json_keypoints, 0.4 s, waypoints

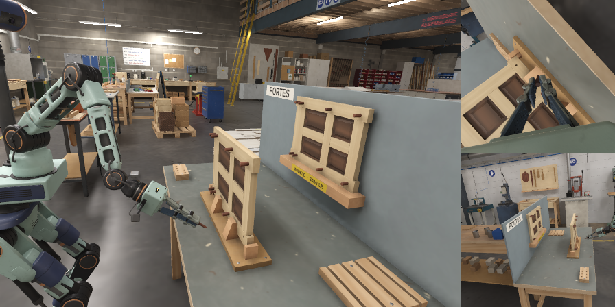R 593 -379 85, 83 -25 -49, -34 46 -82, 11. Base. Camera 463 -1147 564, 30 91 -30, 95 -30 4
{"arm": {"points": [493.3, -348.3, 143.9, 598.6, -386.1, 97.7, 587.8, -371.6, 72.0]}, "base": [0.0, 0.0, 0.000]}

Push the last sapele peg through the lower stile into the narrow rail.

{"arm": {"points": [525.2, -450.0, 84.2, 644.6, -463.3, 76.2, 641.9, -460.4, 56.6]}, "base": [-0.1, 0.0, 0.000]}
